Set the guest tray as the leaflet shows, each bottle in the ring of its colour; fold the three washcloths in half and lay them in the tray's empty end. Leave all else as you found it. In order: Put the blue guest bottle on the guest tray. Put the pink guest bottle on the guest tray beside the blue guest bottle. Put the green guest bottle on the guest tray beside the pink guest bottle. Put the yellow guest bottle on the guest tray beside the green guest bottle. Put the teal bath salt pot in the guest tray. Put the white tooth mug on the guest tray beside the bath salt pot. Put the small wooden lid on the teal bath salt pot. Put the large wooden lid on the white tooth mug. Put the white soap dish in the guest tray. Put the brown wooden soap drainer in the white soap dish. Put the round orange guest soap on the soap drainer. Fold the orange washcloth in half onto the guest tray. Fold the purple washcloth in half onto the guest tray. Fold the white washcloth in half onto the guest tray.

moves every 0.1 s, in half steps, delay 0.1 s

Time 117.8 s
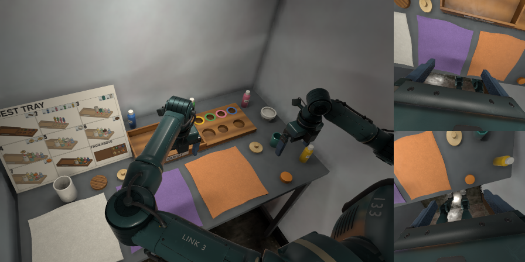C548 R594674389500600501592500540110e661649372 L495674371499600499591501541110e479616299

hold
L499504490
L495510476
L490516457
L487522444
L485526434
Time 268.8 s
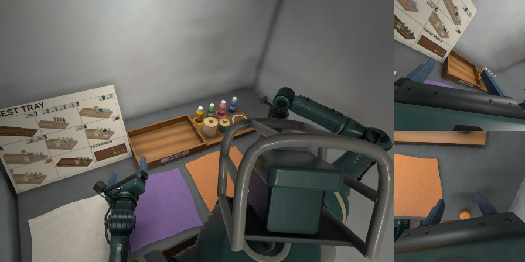C548 R585699419501600501575499566072e647650378 L457687373490524597583448521110e461721261

R468500508500494500500 B500499483
R469500508500494500500 B500500484
R471500509500494500500 B500499486
R477500506500494500500 B500499488
R481500506e489502513 B500499489
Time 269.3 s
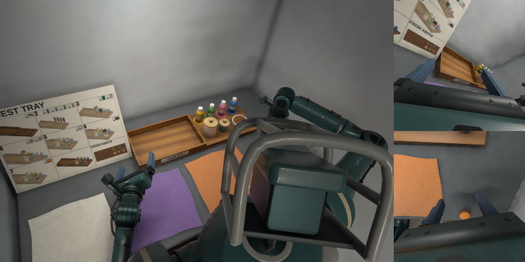C548 R585699419501600501575499566072e647655379 L463687378496524597584448516110e460721266

R480500504500496500500e491500511 B499500490
R484500504 B499500492
R488500504500498500500 B500500494
R490500503 B500499495
hold
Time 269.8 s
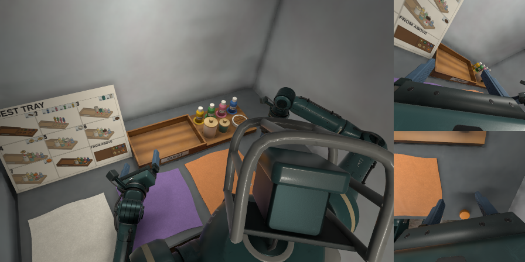C548 R585699419501600501575499566072e647655379 L466687380499523597584448514110e459721269

hold
R500498500500498500500
R498500500
hold
hold
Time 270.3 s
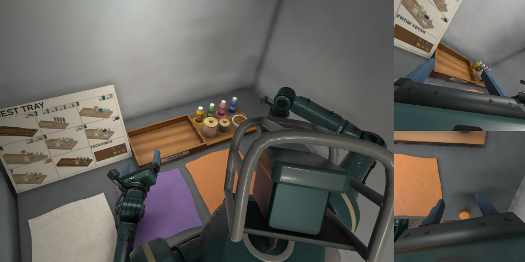C548 R585699419501600501575499566072e647656379 L467687381500523597584448513110e460721269

hold
E508502
E533508
E565515
E591521
E599523
E583520
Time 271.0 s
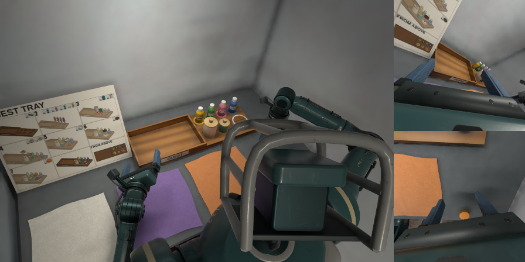C548 R585699419501600501575499566072e647656379 L467687381500523597584448513110e460721269

E552513
hold
hold
hold
hold
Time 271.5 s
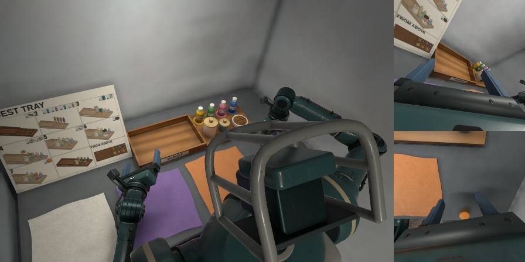C548 R585699419501600501575499566072e647656379 L467687381500523597584448513110e460721269

hold
hold
R511504487
R521508472
R533512457
R541516447
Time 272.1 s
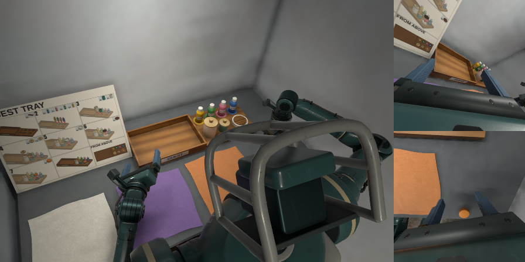C548 R588700415501600501575499566072e649655376 L467687381500523597584448513110e460721269

R547520441
R551522436
R550524435500502500500
R548526439
R540532449
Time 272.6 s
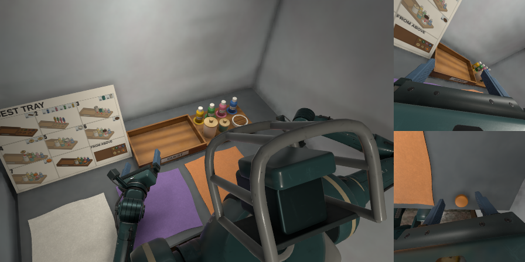C548 R599705401501600501575499566072e661645359 L467687381500523597584448513110e460721269

R532538461
R521534472
R515526482
R507514492
hold
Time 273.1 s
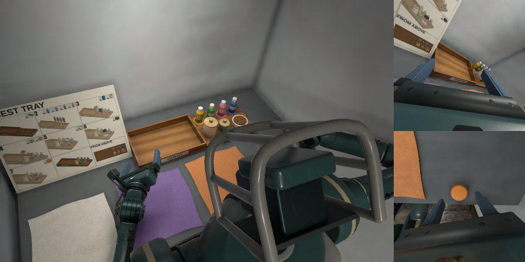C548 R607713392501600501575499566072e664638348 L467687381500523597584448513110e460721269

hold
hold
R498508499499500502500
R498518499
R498528499
R498534499
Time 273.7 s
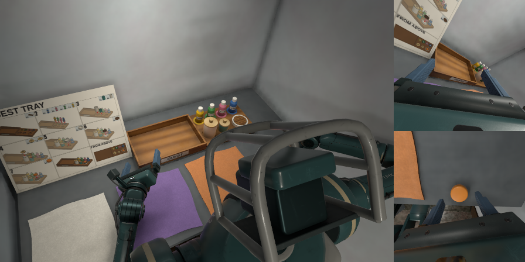C548 R607716391500600501575500566072e664638348 L467687381500523597584448513110e460721269

R500538500
R500536500
R500528500
R500518500
hold
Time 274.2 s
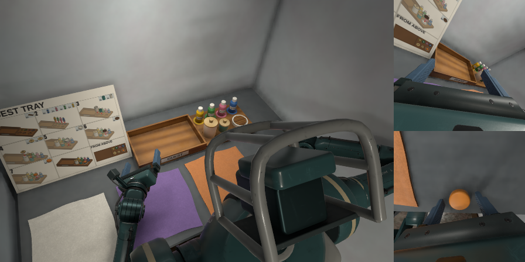C548 R607725391500600501575500566072e663640351 L467687381500524597584448513110e460721269

hold
hold
R500500500500500500497
hold
hold
R500500500500500500497
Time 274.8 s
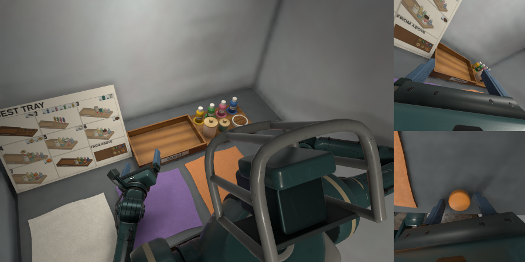C548 R607725391500600501575499566069e663640352 L467687381500523597584448513110e460721269

hold
R500500500500500500497
hold
R500500500500500500497
hold
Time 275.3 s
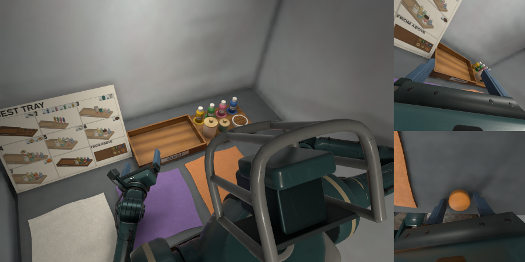C548 R607725391500600501575499566060e663640352 L467687381500523597584448513110e460721269

R500500500500500500497
hold
R500500500500500500497
hold
R500500500500500500497
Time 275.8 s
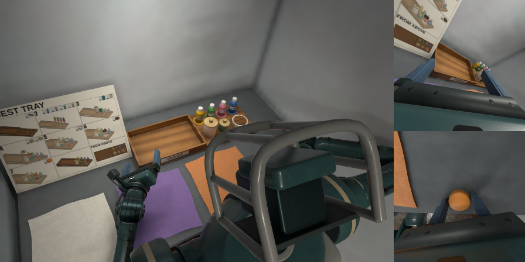C548 R607725391500600501575499566054e663640352 L467687381500523597584448513110e460721269

hold
R500500500500500500497
hold
R500500500500500500497
hold
R500500500500500500497
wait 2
R499482504
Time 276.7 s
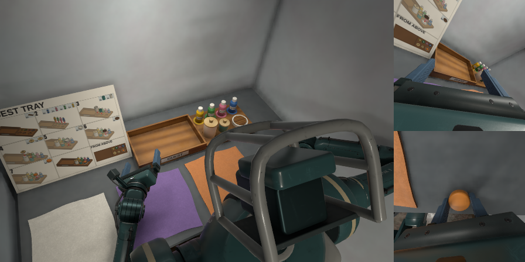C548 R607725391500600501575499566047e663640352 L467687381500523597584448513110e460721269

R497462508
R495440509e506500485
R493428512500500500497
R487422525
R480430537500498500500
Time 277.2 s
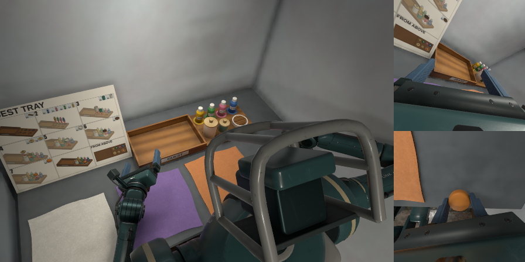C548 R606716393500600501575499566047e664640349 L467687381500524597584448513110e460721269

R468454557500492500500
R457480569500486500500
R452494578498484499500
R452498578500484500500
R452498578500486500500
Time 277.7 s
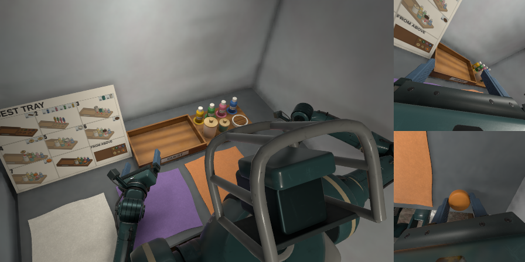C548 R598704406500600501571500571046e658649364 L467687381500524597584448513110e460721269

R453500576503486499500
R453500576503486499500e442528564
R453498576502486501500
R452496578500486500500
R452498578500486500500
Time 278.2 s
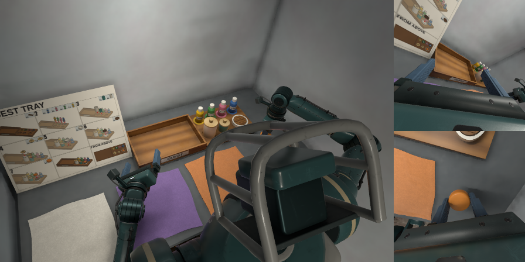C548 R585703428500600500560500580046e643658382 L467687381499523597584448513110e460721269

R452498578503486499500
R454500577503486499500
R454500577502486501500
R455502575502486501500
R462516563503488499500
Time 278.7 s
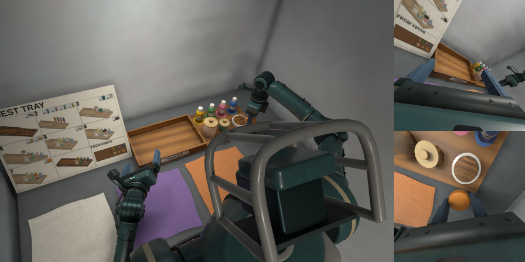C548 R572703448500600500549500587046e623661395 L467687381499524597584448513110e460721269

R471530549503492499500
R484534531
R494530515
R500520506
hold
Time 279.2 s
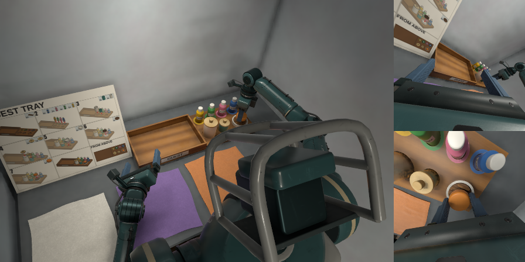C548 R566708459501600500544500590046e610663400 L467687381500524597584448513110e460721269

hold
hold
hold
R500502500
R500506500
R500510500
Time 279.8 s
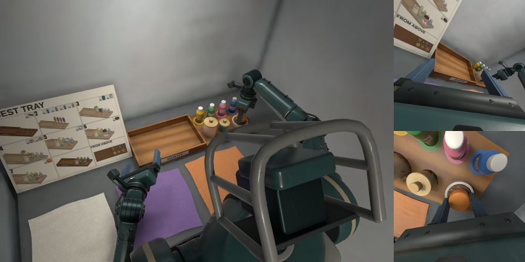C548 R566710459501600501544499590046e610663399 L467687381500523597584448513110e460721269

R500512500
R500512500
R500512500e503498499
R500500500
hold
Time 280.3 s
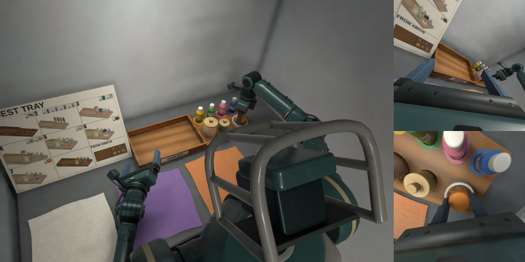C548 R566712459500600501544499590046e610663399 L467687381500523597584448513110e460721269

hold
hold
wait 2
R500500500500500500520
hold
hold
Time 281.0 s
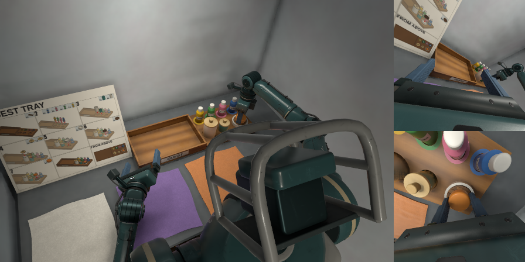C548 R566712459501600501544499590052e610663399 L467687381500523597584448513110e460721269

hold
hold
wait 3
R500480500
R500460500
R500438494
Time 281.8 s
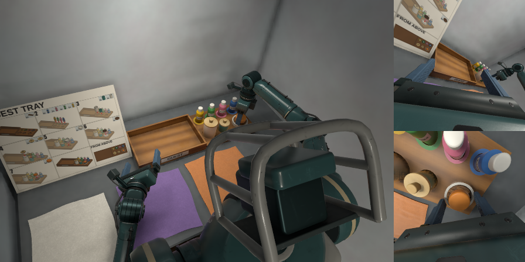C548 R566712459501600501544499590066e610663399 L467687381500523597584448513110e460721269

R500434483500498500500
R503448469500490500500
R503472452500480500500
R505490434500472500500
R504500420498470499500
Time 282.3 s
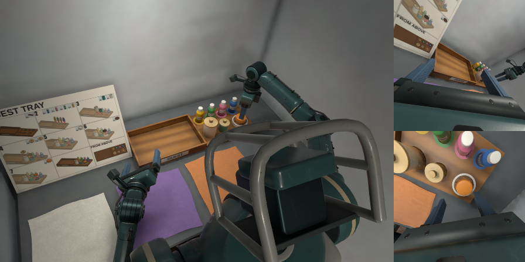C548 R566697453500600501538499593066e615659399 L467687381500523597584448513110e460721269

R504502414498470499500
R505504412497468501500
R505504412499468502500
R504504414500468500500
R504502414498468499500
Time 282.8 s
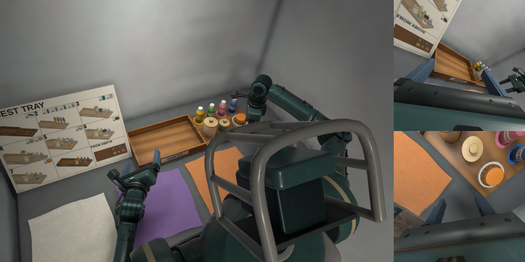C548 R567698434500600501513499599066e629661392 L467687381500523597584448513110e460721269

R505502412498468499500
R505504412497468501500
R505504412497468501500
R504504414498468499500
R504502414498468499500
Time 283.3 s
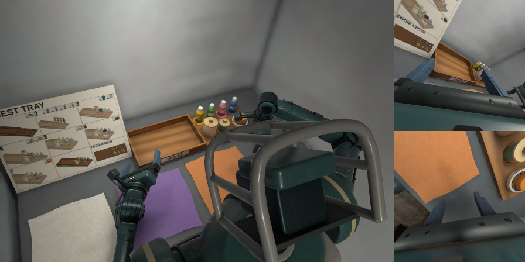C548 R568698409500600501482499598066e638660386 L467687381500523597584448513110e460721269

R503502422498472499500
R502502432499476502500
R502502449500482500500
R502502465498486499500
R501500481
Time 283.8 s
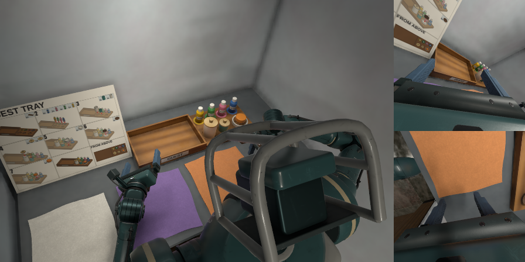C548 R569699390500600502459498591066e642659382 L467687381500523597584448513110e460721269

hold
hold
hold
hold
L503496503501502503500
L505490508504504506500
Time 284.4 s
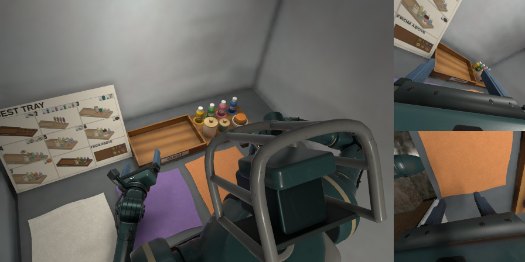C548 R569699388500600501456499590066e643659382 L467687381500523597584448513110e460721269

L510484514505504508500e480492514
L513478517508506512500e470488519
L518472521512510515500e463484520
L522468527514512520500e459480525
R500500500 L526464529515514523500e451472529
